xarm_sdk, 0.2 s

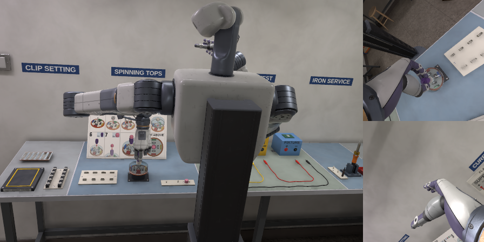R 569 -32 1431, 50 86 12, 86 -51 8, 96, tips 15 -12 123, 21 106 124, 4 106 125, -13 107 122, -28 104 102. L 420 243 917, 36 -3 -93, 93 -3 36, 14, tips 16 -32 124, 24 -59 124, 6 -63 125, -10 -43 56, -22 -42 51. Base. Camera -884 260 1594, 92 -14 -35, -13 -99 8
right.set_servo_cartesian([569.3, -31.9, 1430.6, 35.4, -81.9, -155.7])
right.set_gripper_position(850)
right.move_thumb(14.9, -12.0, 123.1)
right.move_index(21.1, 105.6, 124.2)
right.move_middle(3.9, 106.3, 125.3)
right.move_ring(-12.5, 106.7, 121.6)
right.move_little(-28.1, 104.4, 102.2)
left.set_servo_cartesian([419.9, 243.4, 917.3, 159.0, 0.8, 87.8])
left.set_gripper_position(125)
left.move_thumb(16.2, -31.8, 123.8)
left.move_index(23.8, -59.1, 124.5)
left.move_middle(6.5, -62.6, 124.9)
left.move_ring(-10.2, -42.8, 55.9)
left.move_little(-21.7, -41.6, 51.2)
base.move(0.0, 0.0, 0.0)

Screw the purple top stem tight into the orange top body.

right.set_servo_cartesian([570.0, -31.9, 1430.3, 35.3, -81.9, -155.6])
left.set_servo_cartesian([421.7, 244.3, 915.8, 159.0, 0.0, 59.3])
left.set_gripper_position(3)
left.move_thumb(16.4, -56.9, 113.8)
left.move_index(21.8, -49.2, 120.9)
left.move_middle(5.8, -48.2, 118.6)
left.move_ring(-10.3, -43.0, 55.6)
left.move_little(-20.9, -40.8, 51.9)
base.move(0.0, 0.2, 0.0)
